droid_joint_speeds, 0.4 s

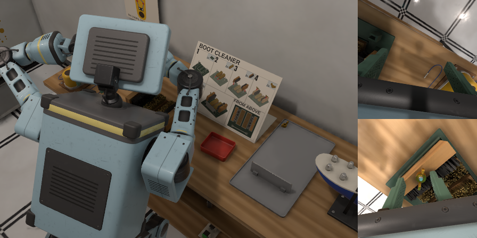R joints 131 -10 -86 68 -85 92 35, 499 137 886, 1 5 -100, 68 -74 -3, 48. L joints 152 68 -93 134 -66 99 -112, 359 281 947, -1 0 -100, 0 100 0, 110. Torso joints 289. Base. Camera -525 -587 1955, 62 31 -72, 43 -90 -3

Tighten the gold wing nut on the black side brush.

[-0.04, 0.23, 0.08, 0.60, -0.06, -0.20, 0.11, 0.57, 0.00, 0.01, 0.00, 0.00, 0.00, 0.00, -0.01, 0.00, 0.000, 0.000, 0.000, 0.000]
